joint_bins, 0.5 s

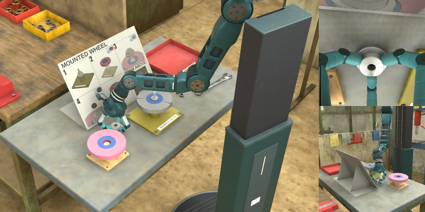R joints -52 13 78 20 -56 148, 325 362 11, 0 -1 -100, -21 -98 1, 36, tips 0 -27 136, 23 13 136, -22 13 136. Torso joints 813. Base. Camera -1026 1017 1392, 64 -41 -65, -53 -85 1

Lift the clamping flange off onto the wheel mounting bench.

128 128 125 129 130 127 37 128 127 129 130 129 130 126 128 130 128 128 128 128
